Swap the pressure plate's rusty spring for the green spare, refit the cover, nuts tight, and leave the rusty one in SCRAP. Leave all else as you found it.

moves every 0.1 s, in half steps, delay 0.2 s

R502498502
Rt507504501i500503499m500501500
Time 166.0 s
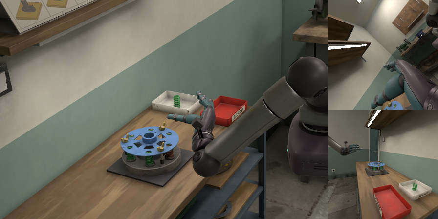C526 R499678615438491578577474558096t515488623i521606624m504606625r487607622l472604602e573633552

Rt537527501i501509496m500509499r500504499
Rt558557487i503525486m500522495r499513495l497504497
Rt550581467i505530479m500539482r497528485l494509493
Rt510587453i505527478m500535479r496531480l490516486
Rt485561464i503516485r496521484l491516485
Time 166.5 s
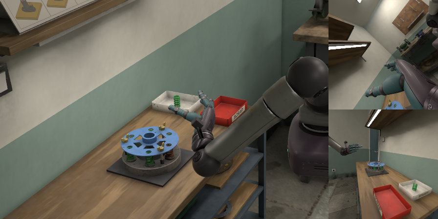C526 R499678616438491578577474558088t553513623i522615620m504617624r487612620l471605602e573633552

Ri501505494l494508492
Rt489509496i499500500m501500500
Rt495494506i493474520m500478515r500489509l499499501
Rt491479512i490441528m500425517r503447521l502477513
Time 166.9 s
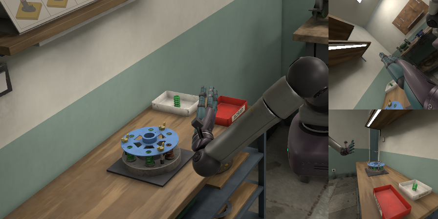C526 R499678616438491578577474558032t563599577i527641600m504651604r483642601l462619590e573633552

Rt482465511i493420520m501400482r506409498l511438506
Rt470456500i497438506m502423455r507415458l515425477
Rt473464494m502468456r505454448l511449456
Ri500491498m501494480l507483464
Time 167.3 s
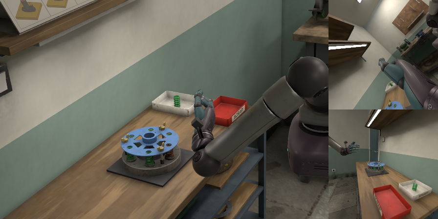C526 R499678616438491578577474558000t546575589i516572629m505559607r487566613l469572604e573633552

Rt493492496i500496499m500499494l503499485
Rt496497497i501496499r500500496l501500495
R502502504494496505500t497498498i501496499m500500499
R501504510487492515500
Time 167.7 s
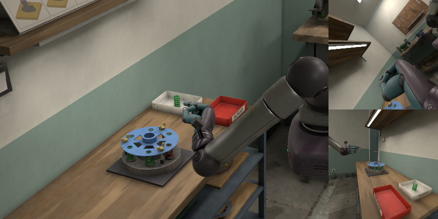C526 R499678616438491578577474558000t524546583i517552626m506544575r490540568l477538562e573633552

R498506520474484528500t499499499
R498508528461480539500
R493510534445478554500
R493514540432478565500
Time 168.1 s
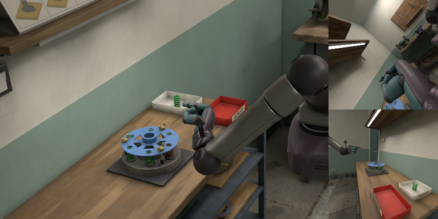C526 R498679617435492576576484563000t521544581i518549625m506544574r490540566l478538559e575630554

R489516541422484574500e534424555
R488516543415490577500e535422563
R489516541411498579500e532424569
R487516539411506581500
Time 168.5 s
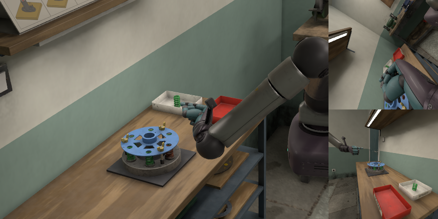C526 R497681622429494571566532569000t521544580i518548625m506544574r490540566l478538559e579619561

R487516539413512579500
R485516537413520579500
R485514537413526577500
R485512539413532577500
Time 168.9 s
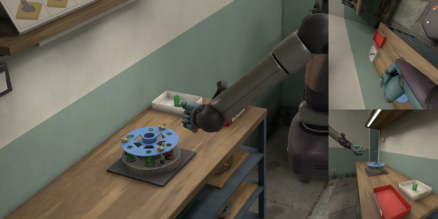C526 R494684629433497574542581541000t521544580i518548625m506544574r490540566l478538559e583609572

R485512539413536575500e517462564
R483512539416542573500
R483510539416546571500
R483508541416550569500
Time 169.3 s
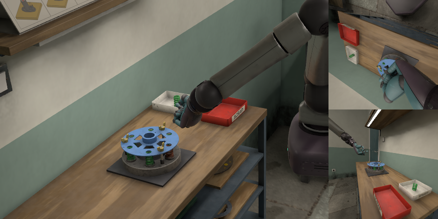C526 R493686634444506583511599501000t521544580i518548625m506544574r490540566l478538559e585604580

R482508545416552565500
R482510547416554563500
R482508547417556561500
R482508549415560559500
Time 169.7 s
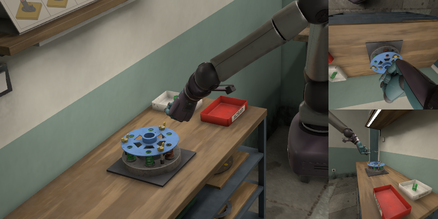C526 R490689640460526588470587461000t521544580i518548625m506544574r490540566l478538559e586599588

R484508547419556553500
R486506543428552546500
R489506539437546539500
R491504533445540532500
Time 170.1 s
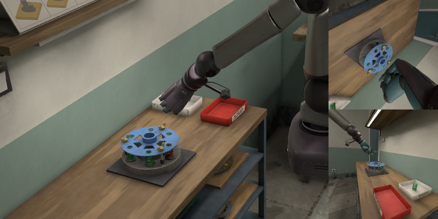C526 R488692646474553581433550445000t521544580i518548625m506544574r490540566l478538559e585596600

R494504530454532526500
R496502526462526521500
R498502522468522517500
R498500520471520516500
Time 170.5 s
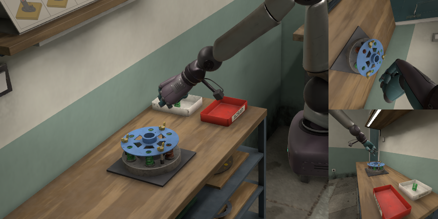C526 R486694651479572566414519452000t521544580i518548625m506544574r490540566l478538559e585594611

R498502520471520516500
R496502520471520516500
R496502520469520513500
R496502520469520513500
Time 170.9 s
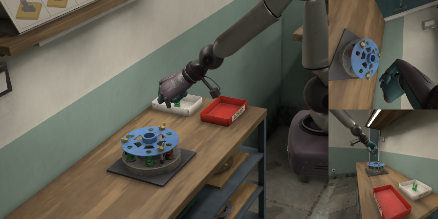C526 R485695654479581555408502461000t521544580i518548625m506544574r490540566l478538559e586593623

R496502520469520513500
R496502520469520513500
R497502518469518513500
R498504520467520515500
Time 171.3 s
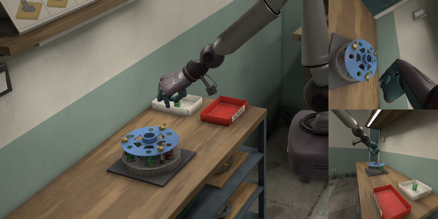C526 R485696656479587545405492471000t521544580i518548625m506544574r490540566l478538559e586594630

R496506526456526518500e515518588
R495508534446532522500e519526606
R495508538438534523500e524536620
R495508538438532523500e530544625
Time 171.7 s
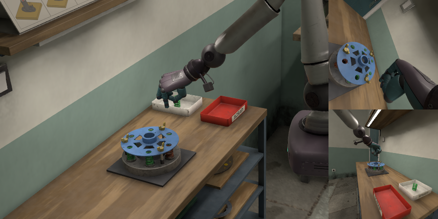C526 R484697659476592532403481483000t521544580i518548625m506544574r490540566l478538559e588595640

R495506532446528520500e531544611
R498504524459522515500
R499502516473514510500
hold
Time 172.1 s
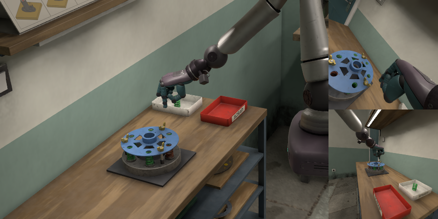C526 R483699663469595507406468508000t521544580i518548625m506544574r490540566l478538559e592601658

hold
hold
R502498500498500500500
hold
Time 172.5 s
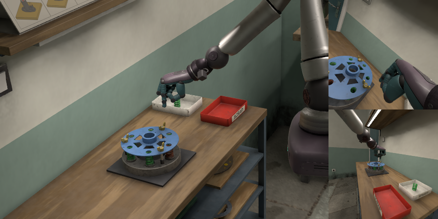C526 R482699665465594498408466518000t521544580i518548625m506544574r490540566l478538559e594604665

hold
R502502498
R505512490
R505526482
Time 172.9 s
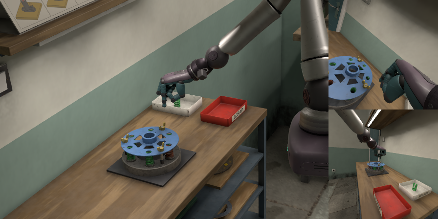C526 R482699665465594497408466518000t521544580i518548625m506544574r490540566l478538559e594604666

R508546471
R511562467
R511570469
R510570477
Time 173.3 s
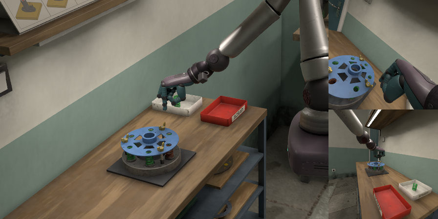C526 R482702663465594497408466518000t521544580i518548625m506544574r490540566l478538559e593605666

R505556488
R502542496
R497524508
R493510517
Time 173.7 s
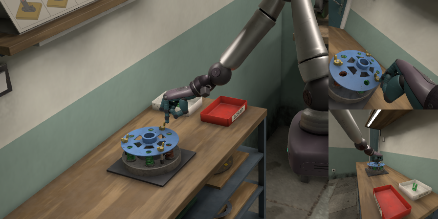C526 R483713659465594497408466518000t521544580i518548625m506544574r490540566l478538559e585610672

R486504523
R480500524
R468498519
R461498513i499503501
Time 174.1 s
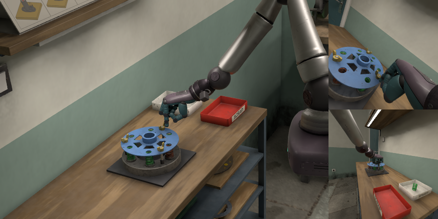C526 R482716661465594497408466518000t521544580i518547624m506544574r490540566l478538559e585612674

R455498490
R456500470i498505502
R478498448i498506502
R505498436i499506502
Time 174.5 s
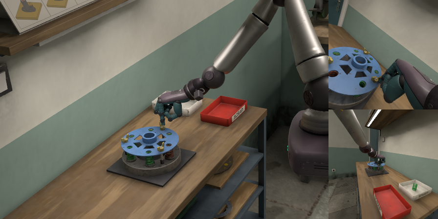C526 R477716663465594497408466518000t521544580i518544623m506544574r490540566l478538559e581613675

R537498447i499504501
R557498467
R560498501i499500500
R551498532i500496499
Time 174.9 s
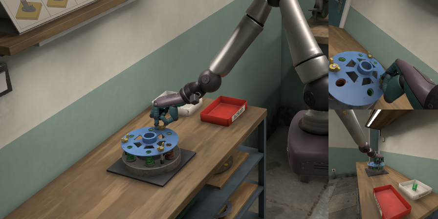C526 R477716655465594498408466518000t521544580i516553626m506544574r490540566l478538559e578611669

R524498554i501492498
R492498568
R463498557
R444498527i500499500
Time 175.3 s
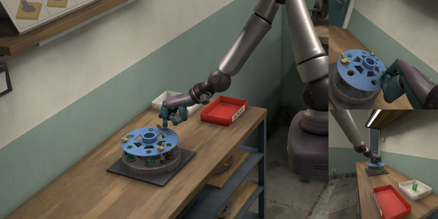C526 R483716656465594497408466517000t521544580i516552626m506544574r490540566l478538559e583610671

R443498489i499502501e451506488
R457498460e450496474
R487498441i499505502e465486467
R519496437e487480467
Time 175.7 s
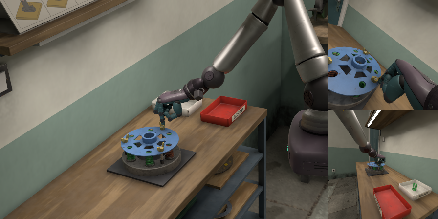C526 R477716663465594497408466518000t521544580i518544623m506544574r490540566l478538559e581613674

R548498454i499503501e514480479
R562498479e537484495
R559498515e549496514
R540498546
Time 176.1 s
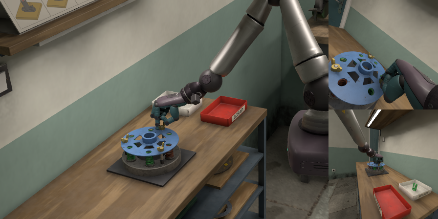C526 R476715655465594498408466518000t521544580i517552626m506544574r490540566l478538559e577611669

R509498561
R477498562i500496499
R451498540i500497499
R439498509
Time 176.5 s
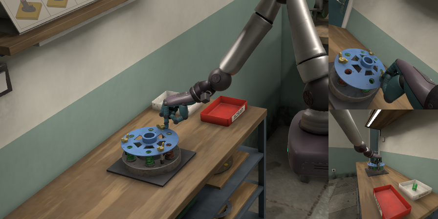C526 R483715658465594497408466518000t521544580i517550625m506544574r490540566l478538559e584611672

R450498474i499503501
R470498447
R503498438i499505502
R533496441i499504501
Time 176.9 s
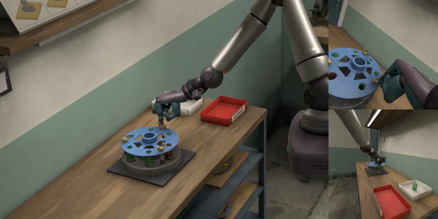C526 R476715663465594497408466518000t521544580i518544623m506544574r490540566l478538559e580613673

R557498467
R565498495
R551498532i500501500
R527498556
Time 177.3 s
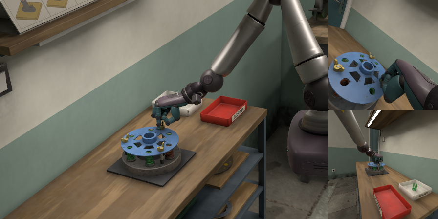C526 R477715655465594497408466518000t521544580i517549625m506544574r490540566l478538559e578610668

R493498562
R465498555
R463498537i499504501
Ri499504501
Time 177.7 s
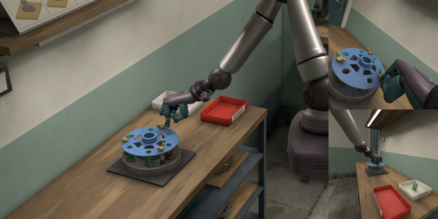C526 R483715660465594497408466518000t521544580i518546624m506544574r490540566l478538559e584610671

hold
hold
hold
R481498486
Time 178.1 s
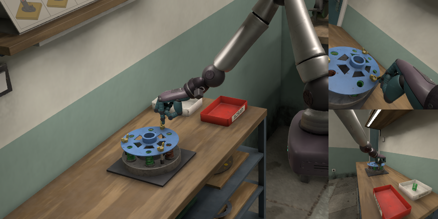C526 R478715665465594497408466518000t521544580i518545624m506544574r490540566l478538559e582612674

R466498471
R470498451i499505502e456492470
R489498435e465486463
R519498437i499506502e489480467
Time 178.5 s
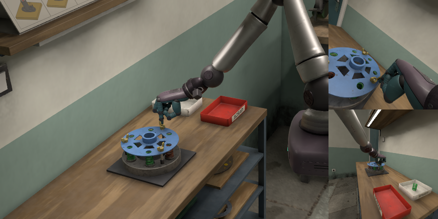C526 R476715664465594497408466518000t521544580i518545624m506544574r490540566l478538559e580612673

R546498450i499505501e512480475
R562498481e535484495
R561498513i500499500e549494512
R541500544
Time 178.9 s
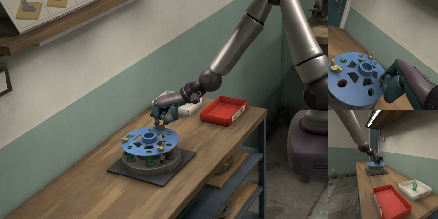C526 R476715655465594497408466518000t521544580i516552626m506544574r490540566l478538559e577610668

R513500561i500498499
R479498560i500498499
R454498548i500499500
R443498513i500501500
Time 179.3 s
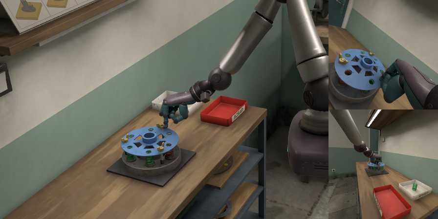C526 R483715658465594497408466517000t521544580i517550625m506544574r490540566l478538559e583610670

R446500477i500497499
R470498449i500499500
R499498438
R535498447
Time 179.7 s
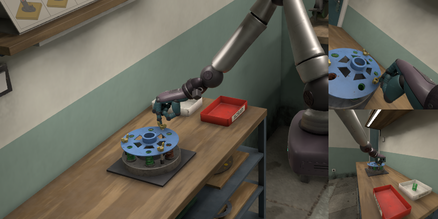C526 R476715662465594497408466518000t521544580i517548624m506544574r490540566l478538559e580612672

R555498466i500499500
R558498501
R550498528
R534492531
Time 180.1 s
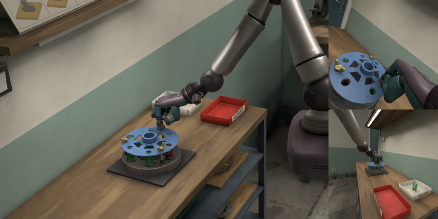C526 R478715654465594498408466518000t521544580i517548625m506544574r490540566l478538559e577609667

R517482517
R504468502
R491456491
R462458479
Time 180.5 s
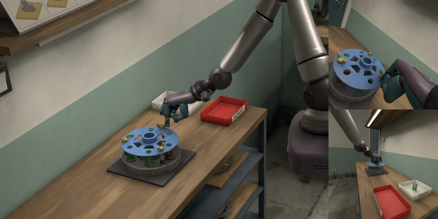C526 R484714658465594497408466518000t521544580i517548624m506544574r490540566l478538559e584608668

R431468464
R402480448
R387490438
R385494438e400512446
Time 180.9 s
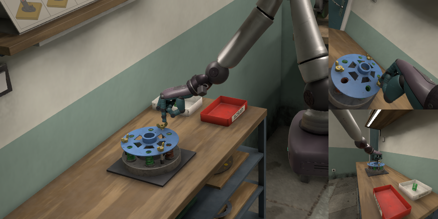C526 R478708655465594497408466518000t521544580i517548624m506544574r490540566l478538559e579605661

R394496443e410516448
R415496455e429514456
R439498465e447512463
R462496479e468508477
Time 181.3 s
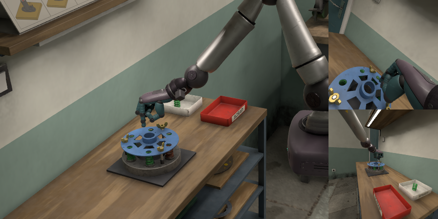C526 R460707646465594497408466518000t521544580i517548624m506544574r490540566l478538559e565607653

hold
hold
hold
hold
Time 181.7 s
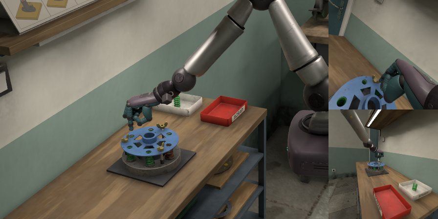C526 R454707642465594497408466518000t521544580i517548624m506544574r490540566l478538559e562608650

hold
hold
R504498502
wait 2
R504498500
hold
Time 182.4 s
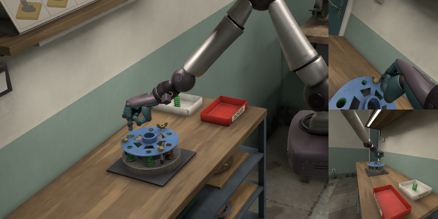C526 R454707643465594497408466518000t521544580i517548624m506544574r490540566l478538559e561608651

hold
R500518500
R498538500
R498550502
R498548502
R497534512
